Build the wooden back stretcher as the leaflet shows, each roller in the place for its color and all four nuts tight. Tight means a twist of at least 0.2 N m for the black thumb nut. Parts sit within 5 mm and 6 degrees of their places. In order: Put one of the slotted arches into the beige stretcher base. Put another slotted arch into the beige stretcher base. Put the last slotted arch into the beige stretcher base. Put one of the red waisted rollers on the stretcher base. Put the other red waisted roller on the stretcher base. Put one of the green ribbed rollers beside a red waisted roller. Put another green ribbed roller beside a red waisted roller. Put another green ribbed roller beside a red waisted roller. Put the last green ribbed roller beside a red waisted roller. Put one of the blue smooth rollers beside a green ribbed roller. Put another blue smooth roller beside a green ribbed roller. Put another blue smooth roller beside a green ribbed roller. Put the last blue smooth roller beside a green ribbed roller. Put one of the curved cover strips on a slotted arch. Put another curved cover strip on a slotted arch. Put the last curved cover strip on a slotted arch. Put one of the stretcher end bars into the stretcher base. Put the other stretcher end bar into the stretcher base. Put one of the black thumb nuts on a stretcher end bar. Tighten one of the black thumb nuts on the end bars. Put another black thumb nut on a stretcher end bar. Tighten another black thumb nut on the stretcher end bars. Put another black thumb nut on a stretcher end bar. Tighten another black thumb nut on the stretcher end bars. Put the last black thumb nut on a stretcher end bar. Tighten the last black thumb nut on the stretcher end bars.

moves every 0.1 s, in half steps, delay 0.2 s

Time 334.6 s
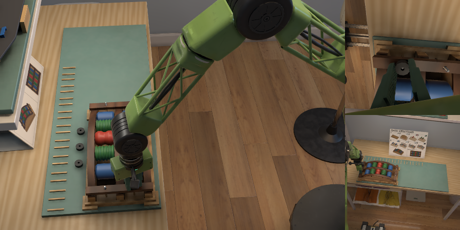C546 R473787446500600500404500473024e545634463

R500500503502580499500
R500500503502580499500
R500500503500578500500
R500500503500578500500
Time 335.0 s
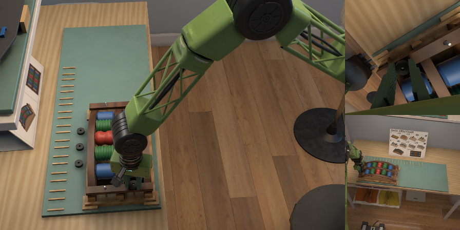C546 R473787446500600500406500534024e544634463

R500500503500580500500
R500500503502580499500
R500500503502574499500
R500500503500546500500
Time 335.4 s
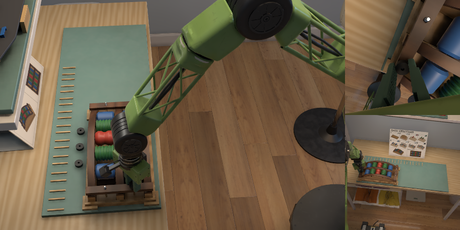C546 R473787446500600500436500577024e544634463

hold
hold
R501500502500494500510
R501500502500486500509
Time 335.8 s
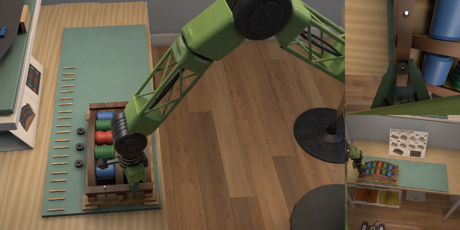C546 R473787446500600500460500592024e544634463

R498498501500460500500
R500500500500434500500
R500500500500424500500
R500500500500422500500
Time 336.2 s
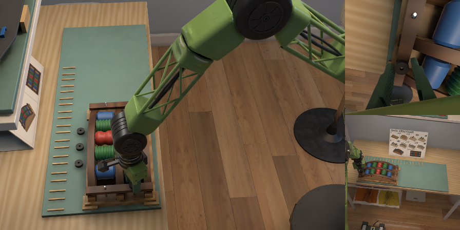C546 R473787447500600500435500576033e544634463

R500500500500420500500
R500500500500422500500
R500500500500422500500
R500500500500422500500
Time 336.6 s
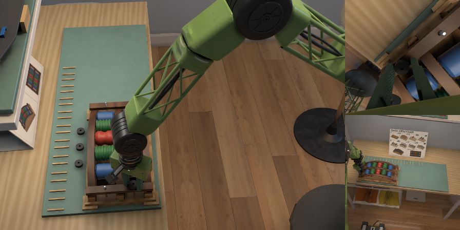C546 R473787447500600500405500533033e544634463

R500500500500422500500
R500500500500422500500
R500500500500422500500
R500500500500422500500
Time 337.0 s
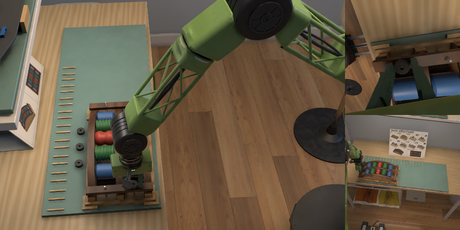C546 R473787447500600500404500473033e545634463

R500500500500422500500
R500500500500422500500
R500500500500422500500
R500500500500422500500
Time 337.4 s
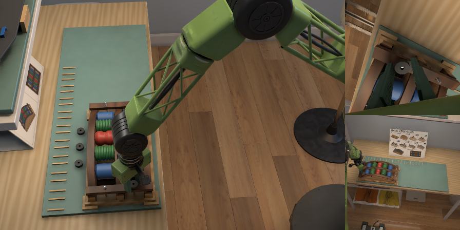C546 R473787446500600500436500423033e545634463

R500500500500422500500
R500500500502422499500
R500500500502422499500
R500500500499422498500
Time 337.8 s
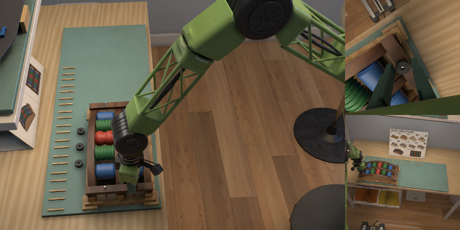C546 R473787447500600501499501400033e545634463

R500500500499422498500
R500500500500422500500
R500500500500422500500
R500500500500422500500
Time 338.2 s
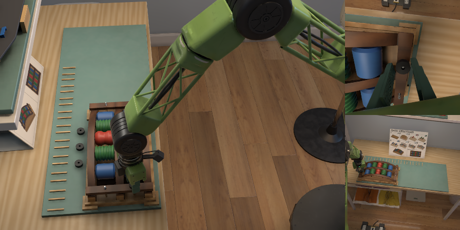C546 R473787446500600500550500413033e544634463

R500500500500422500500
R500500500500422500500
R500500500500422500500
R500500500500422500500
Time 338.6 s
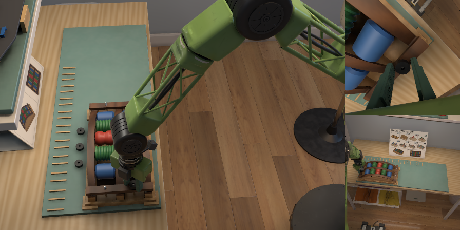C546 R473787446500600500590500457033e544634463

R500500500500422500500
R500500500500422500500
R500500500500422500500
R500500500500422500500
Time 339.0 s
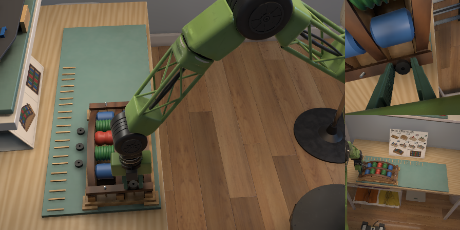C546 R473787446500600500597500524033e545634463

R500500500500422500500
R500500500500422500500
R500500500500422500500
R500500500500428500500
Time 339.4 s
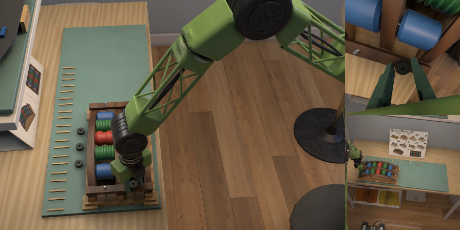C546 R473787446500600500566500575033e545634463

R500500500500456500500
hold
R500500500500498500500
hold
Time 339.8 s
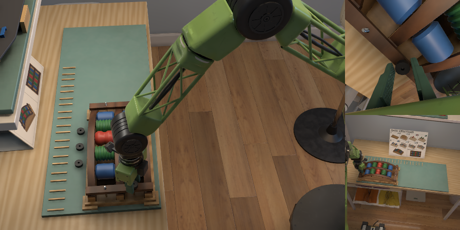C546 R473787446500600500537500593033e545634463

hold
R500500500500504500483
R500500500500512500500
R500500500500538500500
R500500500500566500500
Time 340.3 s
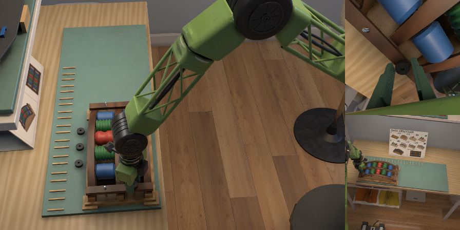C546 R473787446500600500539500592025e545634463

R500500500500576500500
R500500500500578500500
R500500500500578500500
R500500500500578500500
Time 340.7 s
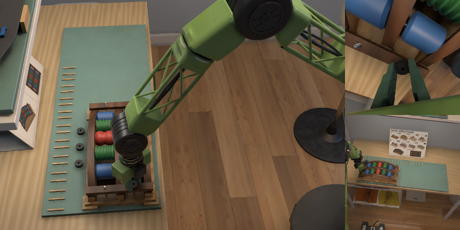C546 R473787446500600500577500563024e545634463

R500500500500578500500
R500500500500578500500
R500500500500580500500
R500500500500580500500
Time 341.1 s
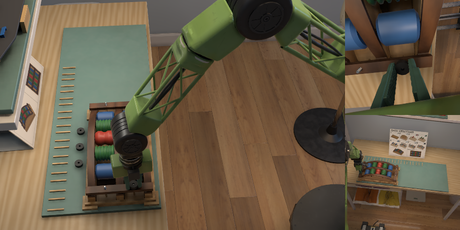C546 R473787447500600500599500516024e544634463

R499500498500578500500
R497500500500578500500
R497500500501578502500
R498500501501578502500
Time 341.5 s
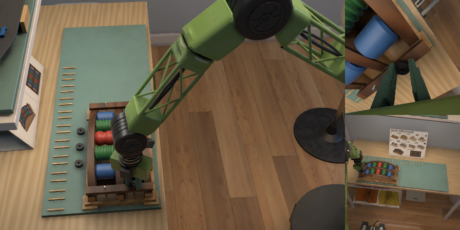C546 R473787446501600500586500449024e544634463

R497500500501578502500
R497500500501578502500
R497500500501578502500
R498500501501578502500
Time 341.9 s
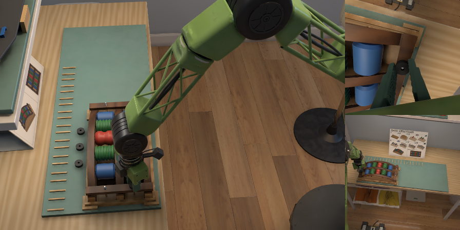C546 R473787446500600500549500413024e544634463

R498500501500580500500
R498500501500580500500
R498500501501578502500
R498500501501578502500
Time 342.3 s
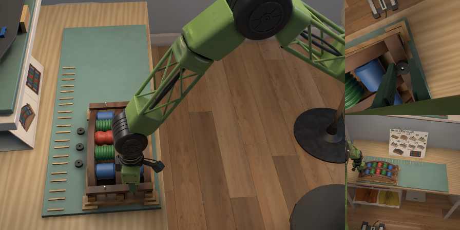C546 R473787446500600500490500401024e544634463

R498500501500578500500
R498500501500578500500
R498500501500578500500
R498500501500578500500
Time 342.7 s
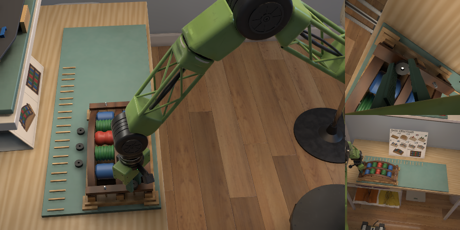C546 R473787446500600500435500424024e545634463

R498500501502578499500
R500500503502578499500
R500500503500578500500
R500500503500578500500
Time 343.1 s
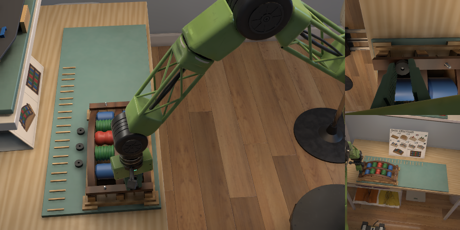C546 R473787446500600500402500482024e545634463

R500500503500580500500
R500500503500580500500
R500500503500578500500
R500500503500578500500
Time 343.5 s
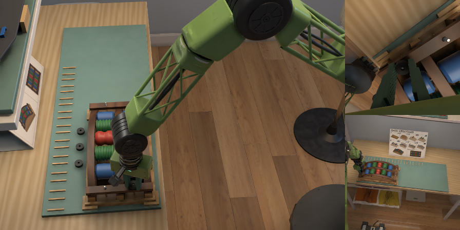C546 R473787446500600500406500535024e544634463

R500500503500578500500
R500500503500572500500
R501500502500544500500
R501500502500516500500
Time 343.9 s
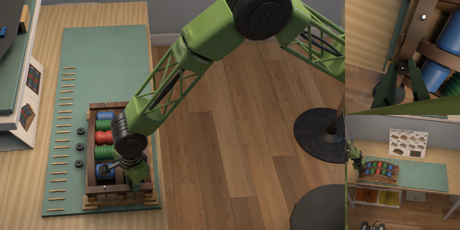C546 R473787446500600500443500582024e544634463

hold
hold
R501500502500494500510
R501500502500484500509
